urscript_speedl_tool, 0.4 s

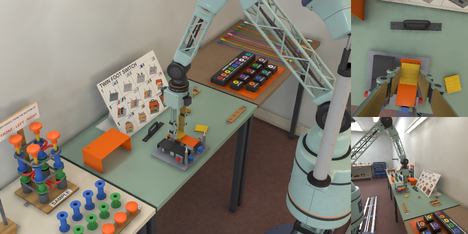R 25 1364 1757, 0 100 0, 59 0 81, 48. Base. Camera 1443, 1 59 81, 100 -1 0

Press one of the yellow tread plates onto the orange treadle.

speedl(in_tool([0.000, 0.000, 0.024, 0.00, 0.00, 0.00]), a=5)
rq_move(199)
set_base([0.000, 0.000, 0.000])
